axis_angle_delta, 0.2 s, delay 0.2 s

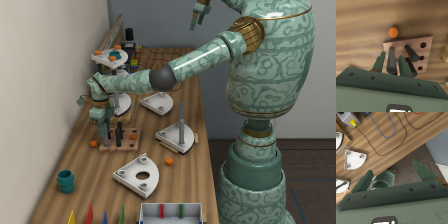R 419 -309 337, 27 0 -96, 0 -100 0, 110. L 537 427 82, 0 0 -100, 3 -100 0, 37. Base. Camera -206 1451 850, 36 -80 -48, -91 -40 -2

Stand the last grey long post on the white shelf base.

right position: 0.0 0.0 0.0
left position: 0.0 0.1 -2.8; rotation: -0.03 0.64 0.77 0.1
base: 0.0 0.0 0.0
